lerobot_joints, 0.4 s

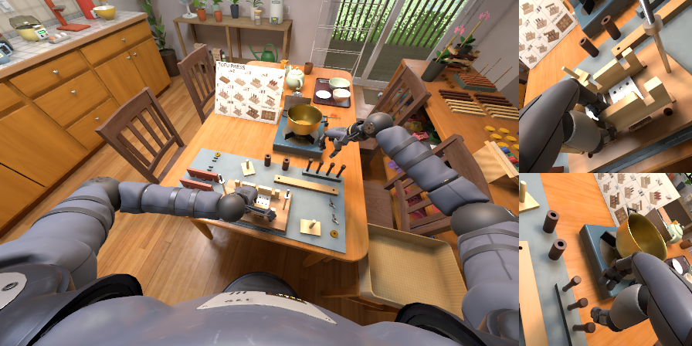R joints 53 43 -53 82 66 -59 -6, 638 -231 182, 0 0 -100, 82 57 0, 34, tips 15 22 125, 24 71 125, 6 71 126, -10 40 66, -21 39 59. L joints 54 36 -95 122 14 -80 85, 409 63 90, -1 1 -100, -99 17 1, 7, tips 15 -34 124, 24 -56 125, 7 -56 126, -10 -42 56, -22 -42 51. Torso joints 748. Base. Camera 124 6 700, 59 5 -81, 8 -100 0
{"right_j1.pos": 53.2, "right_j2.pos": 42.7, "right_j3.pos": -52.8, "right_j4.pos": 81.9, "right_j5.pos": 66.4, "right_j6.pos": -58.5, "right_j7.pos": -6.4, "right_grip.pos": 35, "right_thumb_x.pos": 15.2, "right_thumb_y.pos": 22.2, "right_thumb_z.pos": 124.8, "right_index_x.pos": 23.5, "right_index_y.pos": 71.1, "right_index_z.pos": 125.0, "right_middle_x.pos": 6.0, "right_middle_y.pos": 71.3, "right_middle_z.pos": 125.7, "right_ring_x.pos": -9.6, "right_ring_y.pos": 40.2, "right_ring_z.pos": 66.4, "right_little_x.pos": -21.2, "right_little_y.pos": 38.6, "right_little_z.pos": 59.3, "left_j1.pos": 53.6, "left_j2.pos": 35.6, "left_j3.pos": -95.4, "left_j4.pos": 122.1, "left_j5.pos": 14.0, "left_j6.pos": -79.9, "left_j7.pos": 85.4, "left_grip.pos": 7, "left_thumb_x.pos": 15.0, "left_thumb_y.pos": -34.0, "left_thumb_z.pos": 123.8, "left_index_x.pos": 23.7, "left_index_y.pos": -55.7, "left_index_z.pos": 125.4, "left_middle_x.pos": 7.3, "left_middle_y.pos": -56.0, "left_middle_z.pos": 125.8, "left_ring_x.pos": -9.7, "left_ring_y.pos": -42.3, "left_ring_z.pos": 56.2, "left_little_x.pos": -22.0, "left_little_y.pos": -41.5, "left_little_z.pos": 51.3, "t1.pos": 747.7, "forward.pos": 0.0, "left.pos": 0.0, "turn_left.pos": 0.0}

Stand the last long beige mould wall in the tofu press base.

{"right_j1.pos": 53.2, "right_j2.pos": 42.8, "right_j3.pos": -52.8, "right_j4.pos": 81.9, "right_j5.pos": 66.4, "right_j6.pos": -58.6, "right_j7.pos": -6.4, "right_grip.pos": 35, "right_thumb_x.pos": 15.3, "right_thumb_y.pos": 22.2, "right_thumb_z.pos": 124.8, "right_index_x.pos": 23.3, "right_index_y.pos": 71.0, "right_index_z.pos": 125.9, "right_middle_x.pos": 6.0, "right_middle_y.pos": 71.5, "right_middle_z.pos": 125.7, "right_ring_x.pos": -9.7, "right_ring_y.pos": 39.6, "right_ring_z.pos": 65.9, "right_little_x.pos": -21.0, "right_little_y.pos": 38.6, "right_little_z.pos": 59.2, "left_j1.pos": 53.3, "left_j2.pos": 35.5, "left_j3.pos": -95.5, "left_j4.pos": 121.9, "left_j5.pos": 13.1, "left_j6.pos": -79.9, "left_j7.pos": 85.6, "left_grip.pos": 0, "left_thumb_x.pos": 16.1, "left_thumb_y.pos": -49.2, "left_thumb_z.pos": 118.3, "left_index_x.pos": 21.6, "left_index_y.pos": -47.6, "left_index_z.pos": 122.4, "left_middle_x.pos": 6.1, "left_middle_y.pos": -46.7, "left_middle_z.pos": 121.5, "left_ring_x.pos": -9.8, "left_ring_y.pos": -42.1, "left_ring_z.pos": 56.3, "left_little_x.pos": -21.7, "left_little_y.pos": -41.5, "left_little_z.pos": 51.3, "t1.pos": 747.7, "forward.pos": 0.0, "left.pos": 0.0, "turn_left.pos": 0.0}
